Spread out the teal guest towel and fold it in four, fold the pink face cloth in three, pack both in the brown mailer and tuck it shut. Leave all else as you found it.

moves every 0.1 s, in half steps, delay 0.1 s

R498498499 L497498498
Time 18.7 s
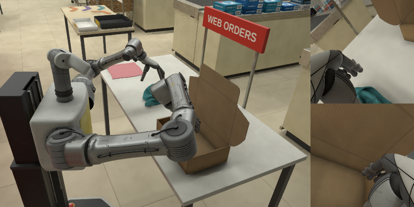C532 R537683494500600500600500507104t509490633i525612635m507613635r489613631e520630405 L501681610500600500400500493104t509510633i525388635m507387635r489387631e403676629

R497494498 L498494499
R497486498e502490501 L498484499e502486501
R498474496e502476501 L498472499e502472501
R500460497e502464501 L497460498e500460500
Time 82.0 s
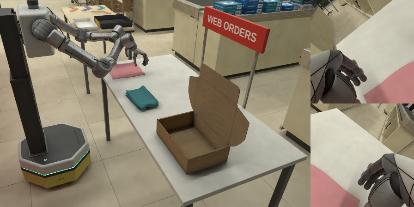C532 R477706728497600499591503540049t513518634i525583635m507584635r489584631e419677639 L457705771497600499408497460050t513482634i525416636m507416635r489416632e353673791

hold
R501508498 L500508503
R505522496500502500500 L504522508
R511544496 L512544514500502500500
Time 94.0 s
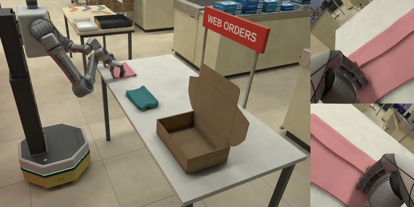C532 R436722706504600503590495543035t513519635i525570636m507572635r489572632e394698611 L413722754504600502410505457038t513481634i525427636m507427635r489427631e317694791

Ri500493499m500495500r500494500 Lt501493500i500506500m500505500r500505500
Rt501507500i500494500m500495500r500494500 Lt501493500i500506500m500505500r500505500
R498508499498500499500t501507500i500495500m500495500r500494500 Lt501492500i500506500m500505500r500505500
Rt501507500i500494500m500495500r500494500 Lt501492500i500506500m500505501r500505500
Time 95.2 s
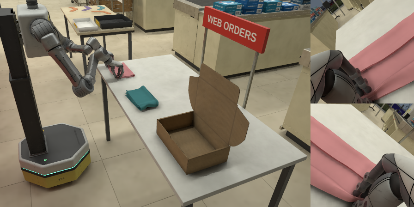C532 R436722707505600502590494543006t516533635i526553635m507558635r489552632e394698611 L413722754505600502410505457007t515468635i525446636m506444636r489448632e317694791

R498508499t503525492i496488495m499492497 Lt502488499
Rt502523492m500494498 Lt501492498i499501499m500502499
Rt502523492 Lt502484496i498506498m500504498
Rt502523492 Lt503477493i497510496m499507497
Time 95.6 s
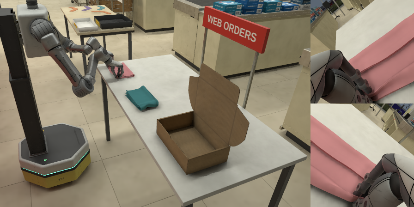C532 R436722707505600502590495543002t516535635i524553635m506555634r489552632e394698611 L413722754505600502410505457004t516466636i525446636m507446636r489448632e317694791

Rt502523492 Lt503472490i496514494m499508496
Rt502523492 Lt503473490
R498506499t502523492 Lt503473490
R498504499t502523492 L497504500t503474491
R500502500t502523492 L499502502t503474491
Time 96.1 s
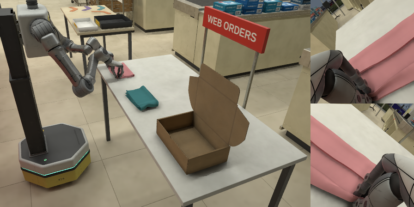C532 R436722707505600502590495543002t516535635i524553635m506555634r489552632e394698611 L414722754505600502410505457001t516463635i524446636m507447635r489448632e317694790

R506492502t502523492e512492501 L505492504t503474491
R517476508t503523492 L515478509t503474491
R523466510t503523492 L521468512t503474491
R521466509t503523492 L520468510t503474491
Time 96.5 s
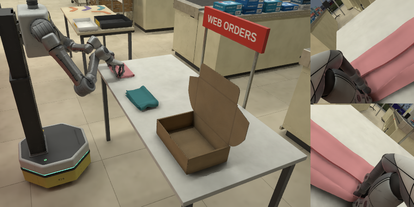C532 R439718708505600502590495543002t516535635i524553635m507555634r489552632e398696613 L416718756504600502410505457000t516463635i524446636m507447635r489448632e320693791

R514476505t503523492 L514476505t503474491
Rt503523492 Lt503475491
Rt503523492 L500496500t503475491
Rt503523492 Lt503475491
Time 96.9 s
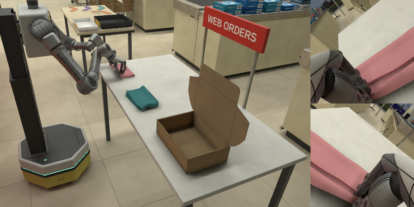C532 R441715709505600502590495543002t516535635i524553635m507555634r489552632e400695615 L418715756504600502410505457000t516463636i524446636m507447635r489448632e323692792

Rt503523492 Lt503475491
Rt503523492 L497498500t503475491
R500498500t503523492 L500496500t503475491
R512490504500500503500t503523492 L511490506499500502500t503475491
R530482511499500504500t503523492 L529482512498500503500t503475491
R551478519498500506500t503523492 L551478522498500506500t503475491
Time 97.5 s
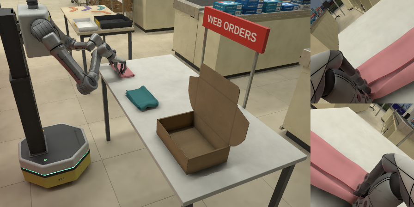C532 R443714710503600502590496543002t516535635i524553635m507555634r489552632e402694616 L420714757504600502410504457000t516463636i524446636m507447635r489448632e325690792

R565482527497500508500t503523492 L566484526498500506500t503475491e559468505
R565504527t503523492 L568502527499500504500t503475491
R556522523t503523492 L556524523t503475491
R536528513t503523492e511492511 L535528514t503475491
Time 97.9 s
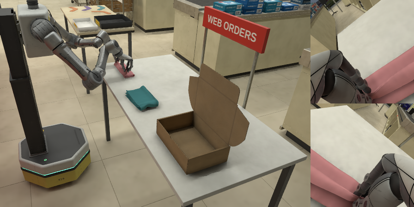C532 R456714715499600500590501543002t516535635i524552635m506555634r489552632e408689623 L433713763499600500410499457000t516463636i524446636m507447635r489448632e335686792

R518522506t502523492e505496504 L517522508t503475491m499507497
R504514501t502516495i500496498m500501500r500505500 L503512502t502483493i500506497m500500498r500495500
Rt500503498i501510501m500511501r500511500 Lt500498498i501491501m500489500r500489500
Rt499494499i501517500m500518501r500524502 L498502499t499509499i501482500m500485500r500476502
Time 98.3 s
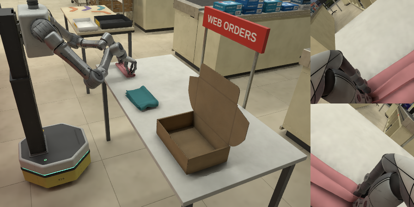C532 R459718717499600500590500543003t516535635i524553635m507556635r489554632e409689624 L437717764499600500410500457001t516462635i525445636m506445635r489446632e335686791

Rt499491500i500520500m500516500r500517500 Lt498511500i500481500m500484500r500483500
Rt498490501i500516499r500510499 Lt498511500i500487499m500488500r500491499
Rt499496500i500507500m500503500 Lt499504500i500496500m500494500r500498498
R498498499i500501500
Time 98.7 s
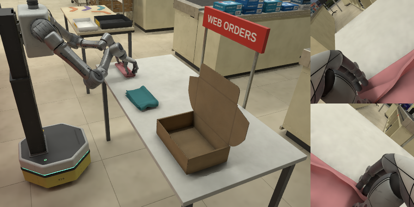C532 R459718716500600500590500543031t515527634i525575635m507574635r489573632e408689624 L437718764500600500410500457030t515472634i525426635m507427635r489427631e335686791

Li500501500r500499500
Ri500499500
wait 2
R506496502i500499500r500499500 L506496502
R515494507t500506499i500496499m500498500r500496500 L515494507
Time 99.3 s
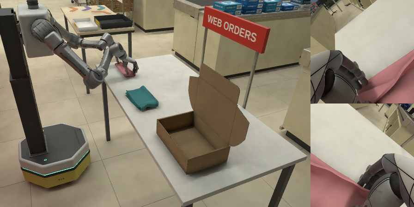C532 R460718717500600500590500543030t515527634i525574635m507574635r489574631e409689624 L437718764500600500410500457030t515473634i525427635m506426635r489426631e336686791

R527488514t501512497i499493498m500497499r500495500 L527488514
R533480516t500499500i500501500m500500501r500502500 L533480516
R529458512t499495501m500501500 L527458514500502500500
R518440503501494498500t498491502i501506501m500503500r500505500 L515440507500506497500t500501500i500498500m500499500r500498500
